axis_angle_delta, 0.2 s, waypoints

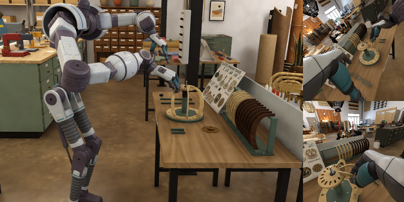R 671 -139 1011, 36 44 -82, 83 -56 6, 1, tips 21 49 153, 30 69 154, 6 70 154. L 517 156 1121, -1 1 -100, -93 37 1, 86, tips 21 14 152, 22 -130 153, 9 -54 93. Base. Camera 880 -1812 1437, -19 94 -29, 98 21 2

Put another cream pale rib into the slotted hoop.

right position: 0.0 0.0 -0.4; gripper: 0.0; thumb: 0.1 0.9 -0.3; index: -0.1 -0.7 -0.3; middle: 0.0 -0.3 -0.1
left position: 0.0 0.0 0.0; rotation: -0.80 0.26 0.54 0.2; gripper: 8.6; thumb: 0.0 0.0 0.0; index: 0.0 0.0 0.0; middle: 0.0 0.0 0.0
base: 0.0 0.0 0.0
